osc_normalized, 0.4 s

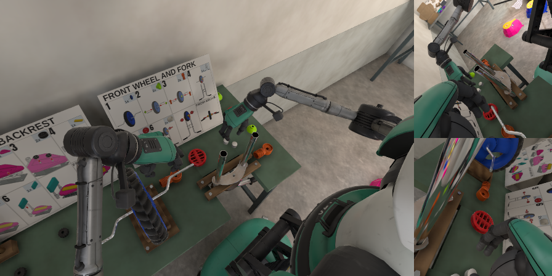R 459 -156 94, -2 0 -100, 28 96 0, 33, tips 15 23 124, 23 71 125, 6 72 125, -10 40 66, -21 39 60. L 422 169 291, 9 2 -100, 24 97 4, 36, tips 15 -21 124, 24 -73 125, 6 -72 125, -10 -40 66, -22 -40 60. Base. Camera 193 259 804, 38 -39 -84, -65 -75 5

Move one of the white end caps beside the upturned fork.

[-0.018, 0.037, -0.154, -0.002, -0.030, 0.196, 0.26, 0.000, 0.000, 0.000, 0.000, 0.000, 0.000, 0.000, 0.000, 0.000, 0.000, 0.000, 0.000, 0.000, 0.000, 0.000, -0.147, 0.440, 0.172, -0.073, -0.116, 0.158, 0.25, 0.000, 0.000, 0.000, 0.000, 0.000, 0.000, 0.000, 0.000, 0.000, 0.000, 0.000, 0.000, 0.000, 0.000, 0.000, 0.000, 0.000, 0.000]
